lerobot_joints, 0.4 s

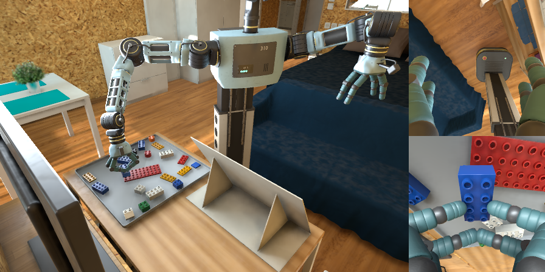R joints 60 106 -105 90 -63 35 42, 283 -603 61, 27 6 -96, -25 97 -1, 20, tips 19 -18 109, 19 18 109, -19 5 108, -19 -5 108. L joints 118 42 -103 85 -70 98 -47, 508 214 393, 0 0 -100, 0 -100 0, 112, tips 19 66 131, 19 -66 131, -19 -66 131, -19 66 131. Torso joints 772. Base. Camera 1164 -471 733, -83 19 -52, 23 97 -2
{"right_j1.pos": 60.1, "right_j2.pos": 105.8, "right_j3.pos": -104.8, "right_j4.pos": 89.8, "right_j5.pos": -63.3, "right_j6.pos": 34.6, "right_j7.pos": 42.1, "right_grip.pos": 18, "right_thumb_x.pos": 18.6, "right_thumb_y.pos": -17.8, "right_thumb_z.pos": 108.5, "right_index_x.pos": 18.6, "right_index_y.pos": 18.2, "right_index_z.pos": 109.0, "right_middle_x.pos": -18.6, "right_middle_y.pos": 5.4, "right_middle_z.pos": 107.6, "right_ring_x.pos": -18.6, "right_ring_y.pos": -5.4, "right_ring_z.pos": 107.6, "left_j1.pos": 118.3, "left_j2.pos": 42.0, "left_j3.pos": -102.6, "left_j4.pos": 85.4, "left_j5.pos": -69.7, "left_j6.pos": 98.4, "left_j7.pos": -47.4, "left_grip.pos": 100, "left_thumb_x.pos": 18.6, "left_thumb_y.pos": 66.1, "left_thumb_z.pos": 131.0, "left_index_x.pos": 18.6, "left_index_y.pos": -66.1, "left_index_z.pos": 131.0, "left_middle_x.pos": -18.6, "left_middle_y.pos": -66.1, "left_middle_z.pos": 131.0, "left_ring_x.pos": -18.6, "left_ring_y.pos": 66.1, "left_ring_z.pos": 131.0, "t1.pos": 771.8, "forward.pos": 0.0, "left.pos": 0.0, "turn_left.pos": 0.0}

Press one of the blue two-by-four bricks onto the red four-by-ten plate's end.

{"right_j1.pos": 57.7, "right_j2.pos": 108.0, "right_j3.pos": -106.0, "right_j4.pos": 92.6, "right_j5.pos": -63.9, "right_j6.pos": 30.0, "right_j7.pos": 49.2, "right_grip.pos": 5, "right_thumb_x.pos": 18.6, "right_thumb_y.pos": -11.8, "right_thumb_z.pos": 105.5, "right_index_x.pos": 18.6, "right_index_y.pos": 8.2, "right_index_z.pos": 103.0, "right_middle_x.pos": -18.6, "right_middle_y.pos": -1.7, "right_middle_z.pos": 102.6, "right_ring_x.pos": -18.6, "right_ring_y.pos": 1.7, "right_ring_z.pos": 102.6, "left_j1.pos": 118.3, "left_j2.pos": 41.9, "left_j3.pos": -102.6, "left_j4.pos": 85.4, "left_j5.pos": -69.7, "left_j6.pos": 98.4, "left_j7.pos": -47.3, "left_grip.pos": 100, "left_thumb_x.pos": 18.6, "left_thumb_y.pos": 66.1, "left_thumb_z.pos": 131.0, "left_index_x.pos": 18.6, "left_index_y.pos": -66.1, "left_index_z.pos": 131.0, "left_middle_x.pos": -18.6, "left_middle_y.pos": -66.1, "left_middle_z.pos": 131.0, "left_ring_x.pos": -18.6, "left_ring_y.pos": 66.1, "left_ring_z.pos": 131.0, "t1.pos": 771.9, "forward.pos": 0.0, "left.pos": 0.0, "turn_left.pos": 0.0}
